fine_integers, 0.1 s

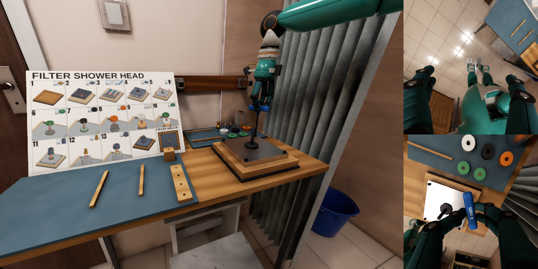R 320 -594 151, 2 1 -100, -18 -98 -1, 10, tips 0 -14 145, 12 13 146, -12 15 146. L 341 184 388, 0 -7 -100, 4 -100 7, 126, tips 0 75 145, 12 -74 147, -12 -74 147. Base. Head -52 22. Camera 165 -73 250, 58 -73 -37, -78 -62 0
32036,-59416,15075,-31163,2878,-322,1033,0,-1356,14503,1151,1263,14616,-1152,1509,14597,34142,18420,38813,30690,667,-76,12610,0,7514,14544,1152,-7404,14656,-1151,-7404,14655,0,0,0,-9002,3828

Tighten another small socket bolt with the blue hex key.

31940,-59623,15175,-29488,10460,-264,0,0,566,13607,1152,-36,14112,-1152,-380,13803,34156,18388,38907,30683,660,-49,12610,0,7514,14544,1152,-7404,14656,-1151,-7404,14655,6,-1,-2,-8995,3827
